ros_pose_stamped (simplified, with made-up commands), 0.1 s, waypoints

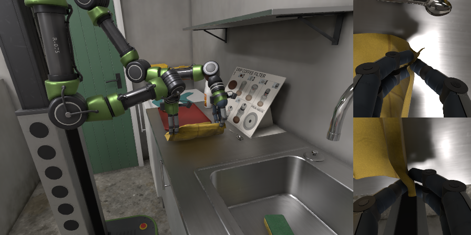R 368 -61 81, -1 3 -100, 4 -100 -3, 0, tips 0 -9 145, 12 4 147, -12 3 147. L 590 -42 81, 6 -2 -100, 9 -100 2, 0, tips 0 6 146, 12 -7 147, -12 -6 148. Base. Camera 289 -860 453, 12 92 -36, 99 -15 -6
right_pose: {position: {x: 0.3684, y: -0.0615, z: 0.0809}, orientation: {x: -1.000, y: -0.022, z: 0.003, w: 0.016}}
right_gripper: {position: 0.0000}
right_thumb: {thumb_x: 0.0000, thumb_y: -0.0088, thumb_z: 0.1452}
right_index: {index_x: 0.0115, index_y: 0.0038, index_z: 0.1468}
right_middle: {middle_x: -0.0115, middle_y: 0.0032, middle_z: 0.1472}
left_pose: {position: {x: 0.5896, y: -0.0421, z: 0.0806}, orientation: {x: 0.999, y: 0.045, z: 0.029, w: 0.009}}
left_gripper: {position: 0.0000}
left_thumb: {thumb_x: 0.0000, thumb_y: 0.0057, thumb_z: 0.1465}
left_index: {index_x: 0.0115, index_y: -0.0066, index_z: 0.1473}
left_middle: {middle_x: -0.0115, middle_y: -0.0059, middle_z: 0.1477}
base: {forward: 0.0000, left: 0.0000, turn_left: 0.000}

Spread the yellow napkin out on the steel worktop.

right_pose: {position: {x: 0.3738, y: -0.0926, z: 0.0509}, orientation: {x: -0.999, y: -0.031, z: -0.002, w: -0.039}}
right_thumb: {thumb_x: 0.0000, thumb_y: 0.0013, thumb_z: 0.1411}
right_index: {index_x: 0.0115, index_y: -0.0042, index_z: 0.1435}
right_middle: {middle_x: -0.0115, middle_y: -0.0068, middle_z: 0.1422}
left_pose: {position: {x: 0.5951, y: -0.0732, z: 0.0506}, orientation: {x: 0.998, y: 0.047, z: 0.008, w: 0.048}}
left_gripper: {position: 0.0007}
left_thumb: {thumb_x: 0.0000, thumb_y: -0.0080, thumb_z: 0.1400}
left_index: {index_x: 0.0115, index_y: 0.0037, index_z: 0.1429}
left_middle: {middle_x: -0.0115, middle_y: 0.0052, middle_z: 0.1427}
base: {forward: 0.0000, left: 0.0007, turn_left: 0.000}
